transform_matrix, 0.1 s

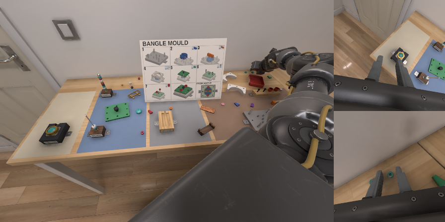R 409 -988 29, 48 -58 -66, -77 -64 0, 29. L 523 260 257, 69 0 -73, 0 -100 1, 30. Base. Head -35 48. Camera 115 -46 491, 54 -38 -75, -58 -82 0
right matrix: 0.420 -0.767 0.485 0.409 -0.504 -0.642 -0.578 -0.988 0.755 -0.001 -0.656 0.029; gripper: 0.029
left matrix: 0.728 -0.001 0.685 0.523 0.003 -1.000 -0.005 0.260 0.685 0.005 -0.728 0.257; gripper: 0.030
base: 0.000 0.000 0.000
head: -0.618 0.844

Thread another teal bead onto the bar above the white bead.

right matrix: 0.422 -0.767 0.483 0.413 -0.503 -0.641 -0.580 -0.992 0.755 0.002 -0.656 0.020
left matrix: 0.728 -0.001 0.685 0.522 0.003 -1.000 -0.005 0.260 0.685 0.006 -0.728 0.257
